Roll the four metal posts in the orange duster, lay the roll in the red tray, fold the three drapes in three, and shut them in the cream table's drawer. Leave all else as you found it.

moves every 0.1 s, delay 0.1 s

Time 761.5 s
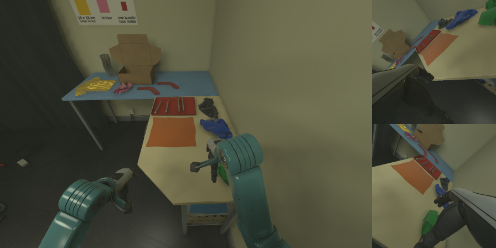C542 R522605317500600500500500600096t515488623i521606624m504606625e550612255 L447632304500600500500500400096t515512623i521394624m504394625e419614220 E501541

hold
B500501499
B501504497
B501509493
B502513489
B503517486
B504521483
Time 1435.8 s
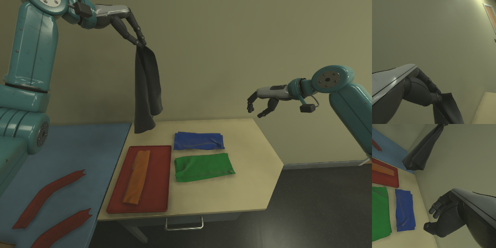C541 R568580358492598517430482569022t515528625i521566625m504565625e616569273 L462524377550582529464550421000t514462625i519449626m504452626e414549295 E500541

B453462500
B455464501
B459467501
B465472500
B473479500
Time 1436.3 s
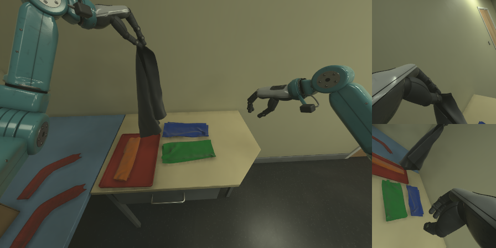C541 R568580358492598518430482569022t515528625i521566625m504565625e615569275 L462524377550582529464550421000t514462625i519449626m504452626e413549297 E500541

B483487500
B493495500
hold
hold
hold
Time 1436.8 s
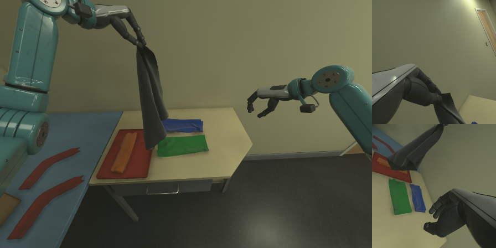C541 R568580358492598518430482569022t515528625i521566625m504565625e614569276 L462525377550582529464550421000t514462625i519449626m504452626e412549298 E500541

hold
L501499499
hold
hold
hold
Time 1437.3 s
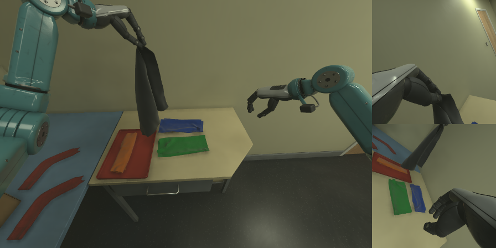C541 R568580358492598517430482569022t515528625i521566625m504565625e614569276 L462524377550582529464550421000t514462625i519449626m504452626e412549298 E500541

hold
hold
hold
hold
hold
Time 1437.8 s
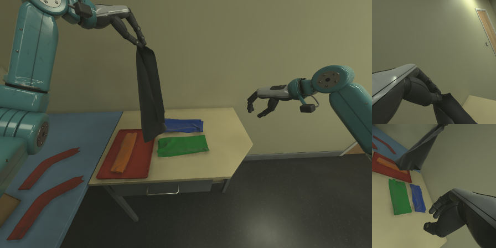C541 R568580358492598518430482569022t515528625i521566625m504565625e614569276 L462524377550582529464550421000t514462625i519449626m504452626e412549298 E500541

hold
hold
hold
hold
hold
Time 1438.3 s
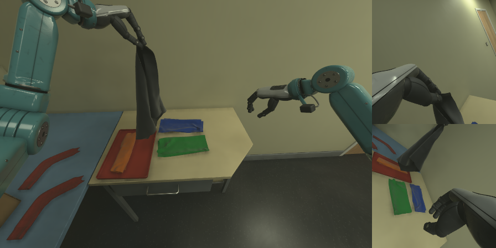C541 R568580358492598518430482569022t515528625i521566625m504565625e614569276 L462524377550582529464550421000t514462625i519449626m504452626e412549298 E500541

hold
hold
hold
hold
hold
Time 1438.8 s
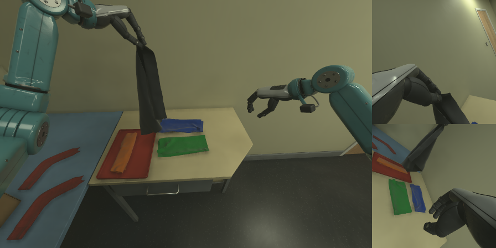C541 R568580358492598518430482569022t515528625i521566625m504565625e614569276 L462524377550582529464550421000t514462625i519449626m504452626e412549298 E500541

hold
hold
hold
hold
hold
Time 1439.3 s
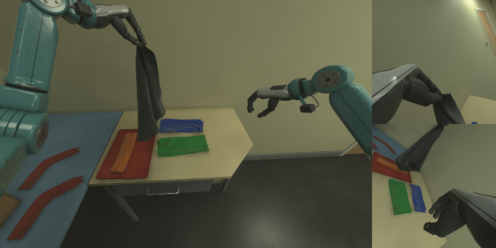C541 R568580358492598518430482569022t515528625i521566625m504565625e614569276 L462524377550582529464550421000t514462625i519449626m504452626e412549298 E500541

hold
hold
hold
hold
hold
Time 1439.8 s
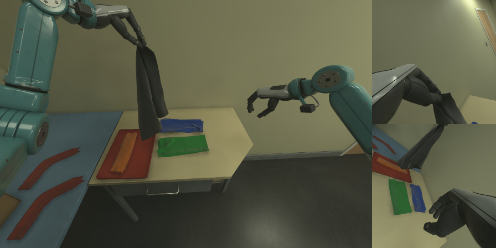C541 R568580358492598518430482569022t515528625i521566625m504565625e614569276 L462524377550582529464550421000t514462625i519449626m504452626e412549298 E500541

hold
hold
hold
hold
hold
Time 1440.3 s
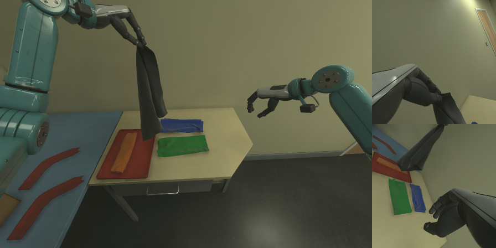C541 R568580358492598518430482569022t515528625i521566625m504565625e614569276 L462524377550582529464550421000t514462625i519449626m504452626e412549298 E500541

hold
hold
hold
hold
R498501500499501501500t500499500m500501500
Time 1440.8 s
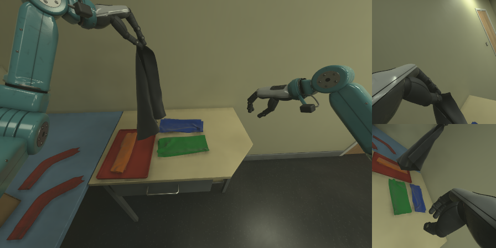C541 R568580358492598518430482569022t515528625i521566625m504565625e614569276 L462524377550582529464550421000t514462625i519449626m504452626e412549298 E500541

R496502501497502503500t500494500i500505500m500507500 L501500500
R492504502495503505500 L503500500
R490505503493504506500i500505500 L505500500
R488506503492505508500 L506500500
R487506502492506509500 L506500500
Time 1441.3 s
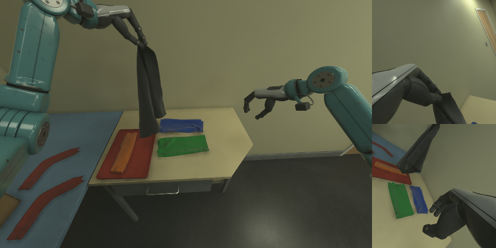C541 R564581359485598510435483574033t515523625i521571625m504571626e611570279 L464524377550582529464550421000t514462625i519449626m504452626e413549298 E500541

R487506502492506509500 L506500500
R487506503492506509500 L506500500
R487507503493506510500 L506500501
R487507502493506510500 L506500501
R487506502493506510500 L506500500
